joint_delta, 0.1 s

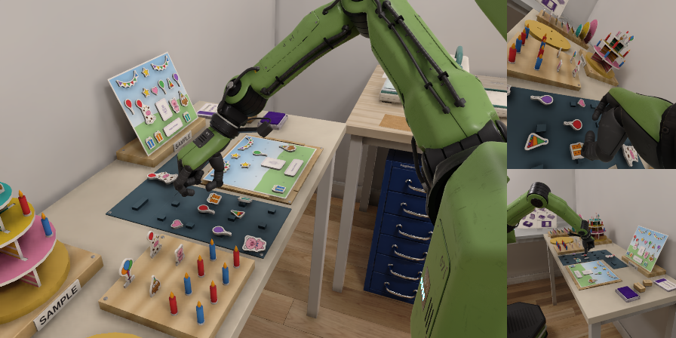R joints -36 127 100 23 93, 515 -336 32, 8 1 -100, 70 71 6, 13, tips 17 27 106, 17 67 108, 6 43 74, -10 40 66. Torso joints 510. Base. Camera 230 346 522, 21 -84 -51, -97 -24 -1

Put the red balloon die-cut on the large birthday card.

R506503540449520499t500500500i500500500m500500500r500500500 B500500500
